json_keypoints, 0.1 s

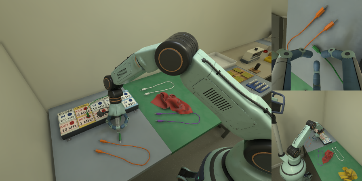R 479 104 48, -34 35 -87, 61 -62 -49, 25, tips 0 -21 132, 18 11 133, -18 10 133. Base. Camera 182 381 671, 43 -62 -66, -82 -58 1
{"arm": {"points": [520.2, 62.5, 152.2, 465.0, 118.2, 58.7, 492.8, 90.0, 36.4], "thumb": [0.0, -20.6, 132.4], "index": [18.0, 10.7, 132.7], "middle": [-17.9, 10.2, 132.5]}, "base": [0.0, 0.0, 0.000]}

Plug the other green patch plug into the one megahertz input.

{"arm": {"points": [515.2, 62.8, 146.2, 461.1, 119.3, 52.5, 488.1, 90.9, 30.6], "thumb": [0.0, -20.3, 131.8], "index": [18.3, 10.4, 132.0], "middle": [-18.0, 10.3, 132.6]}}
